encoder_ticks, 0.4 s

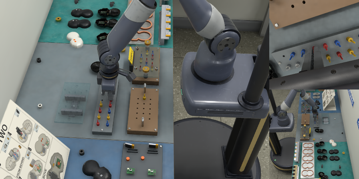R joints -15 44 102 0 34 16, 444 101 847, 0 0 -100, 2 100 0, 3. Torso joints 528. Base. Camera 313 1020 1902, 3 -67 -74, -100 -5 0
1881,2549,3207,2046,2432,2227,3,528,0,0,2048

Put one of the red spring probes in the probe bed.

1882,2529,3207,2047,2452,2226,0,528,0,0,2048
